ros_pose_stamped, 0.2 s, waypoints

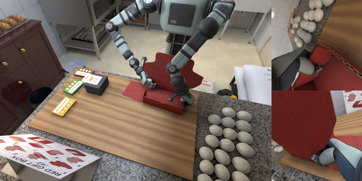R 404 -50 809, -13 94 -32, 98 9 -15, 2, tips 12 32 103, 16 46 103, 4 48 104, -10 47 102. L 491 149 785, -21 -17 -96, -1 -98 18, 3, tips 13 -31 104, 17 -47 105, 4 -47 104, -11 -47 102. Base. Camera 1088 99 1514, -61 -26 -75, -37 93 -2
right_pose: {position: {x: 0.4042, y: -0.0499, z: 0.8091}, orientation: {x: -0.581, y: -0.568, z: -0.346, w: 0.469}}
right_gripper: {position: 0.0021}
right_thumb: {thumb_x: 0.0121, thumb_y: 0.0321, thumb_z: 0.1034}
right_index: {index_x: 0.0162, index_y: 0.0459, index_z: 0.1031}
right_middle: {middle_x: 0.0037, middle_y: 0.0477, middle_z: 0.1035}
right_ring: {ring_x: -0.0100, ring_y: 0.0471, ring_z: 0.1016}
left_pose: {position: {x: 0.4913, y: 0.1491, z: 0.7848}, orientation: {x: 0.990, y: -0.016, z: -0.104, w: 0.090}}
left_gripper: {position: 0.0033}
left_thumb: {thumb_x: 0.0127, thumb_y: -0.0309, thumb_z: 0.1037}
left_index: {index_x: 0.0175, index_y: -0.0465, index_z: 0.1048}
left_middle: {middle_x: 0.0043, middle_y: -0.0471, middle_z: 0.1040}
left_ring: {ring_x: -0.0107, ring_y: -0.0465, ring_z: 0.1021}
base: {forward: 0.0000, left: 0.0000, turn_left: 0.000}

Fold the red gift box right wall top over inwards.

right_pose: {position: {x: 0.4039, y: -0.0511, z: 0.8087}, orientation: {x: -0.582, y: -0.567, z: -0.344, w: 0.471}}
right_gripper: {position: 0.0000}
right_thumb: {thumb_x: 0.0201, thumb_y: 0.0681, thumb_z: 0.0794}
right_index: {index_x: 0.0171, index_y: 0.0257, index_z: 0.0914}
right_middle: {middle_x: 0.0042, middle_y: 0.0359, middle_z: 0.0968}
right_ring: {ring_x: -0.0095, ring_y: 0.0419, ring_z: 0.0994}
left_pose: {position: {x: 0.4915, y: 0.1506, z: 0.7855}, orientation: {x: 0.990, y: -0.011, z: -0.105, w: 0.090}}
left_gripper: {position: 0.0000}
left_thumb: {thumb_x: 0.0195, thumb_y: -0.0702, thumb_z: 0.0766}
left_index: {index_x: 0.0158, index_y: -0.0228, index_z: 0.0908}
left_middle: {middle_x: 0.0043, middle_y: -0.0364, middle_z: 0.0984}
left_ring: {ring_x: -0.0099, ring_y: -0.0406, ring_z: 0.0994}
base: {forward: -0.0026, left: 0.0087, turn_left: -0.008}
